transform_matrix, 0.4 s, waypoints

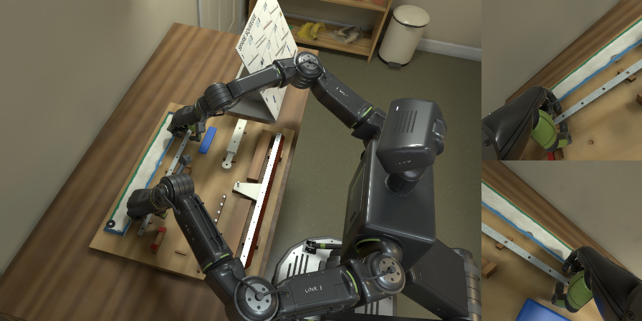R 634 -99 26, 0 1 -100, 100 0 0, 13, tips 17 26 106, 18 65 107, 6 44 74, -10 40 66, -22 39 59. L 632 184 27, -1 0 -100, -100 1 1, 13, tips 17 -27 106, 18 -66 108, 6 -44 74, -10 -40 66, -22 -39 60. Base. Camera 289 621 945, 13 -59 -79, -96 -27 4
right matrix: 0.001 1.000 0.003 0.634 1.000 -0.001 0.006 -0.099 0.006 0.003 -1.000 0.026; gripper: 0.013; thumb: 0.017 0.026 0.106; index: 0.018 0.065 0.107; middle: 0.006 0.044 0.074; ring: -0.010 0.040 0.066; little: -0.022 0.039 0.059
left matrix: -0.009 -1.000 -0.006 0.632 -1.000 0.009 -0.001 0.184 0.001 0.006 -1.000 0.027; gripper: 0.013; thumb: 0.017 -0.027 0.106; index: 0.018 -0.066 0.108; middle: 0.006 -0.044 0.074; ring: -0.010 -0.040 0.066; little: -0.022 -0.039 0.060
base: 0.000 0.000 0.000

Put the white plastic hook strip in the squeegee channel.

right matrix: 0.001 1.000 0.002 0.634 1.000 -0.001 0.006 -0.098 0.006 0.002 -1.000 0.021; gripper: 0.012; thumb: 0.017 0.027 0.107; index: 0.017 0.066 0.108; middle: 0.006 0.043 0.075; ring: -0.010 0.040 0.067; little: -0.021 0.039 0.060
left matrix: -0.008 -1.000 -0.006 0.632 -1.000 0.008 0.000 0.184 0.000 0.006 -1.000 0.022; gripper: 0.012; thumb: 0.017 -0.027 0.107; middle: 0.006 -0.044 0.075; ring: -0.010 -0.040 0.067; little: -0.021 -0.039 0.060
